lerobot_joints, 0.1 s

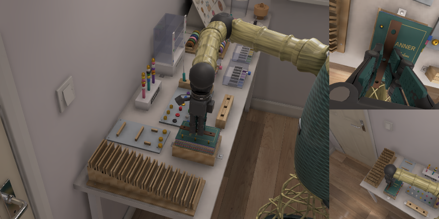R joints 87 32 99 125 -88 -97 98, 543 9 141, 0 0 -100, -10 -100 0, 15. Torso joints 563. Base. Camera 425 1062 1091, 17 -75 -64, -97 -23 1
{"j1.pos": 86.9, "j2.pos": 32.1, "j3.pos": 98.5, "j4.pos": 124.9, "j5.pos": -88.1, "j6.pos": -97.2, "j7.pos": 98.3, "grip.pos": 13, "t1.pos": 562.7, "forward.pos": 0.0, "left.pos": 0.0, "turn_left.pos": 0.0}

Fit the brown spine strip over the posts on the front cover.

{"j1.pos": 86.9, "j2.pos": 32.1, "j3.pos": 98.5, "j4.pos": 124.9, "j5.pos": -88.2, "j6.pos": -97.1, "j7.pos": 98.3, "grip.pos": 0, "t1.pos": 562.8, "forward.pos": -0.1, "left.pos": -0.1, "turn_left.pos": 0.0}
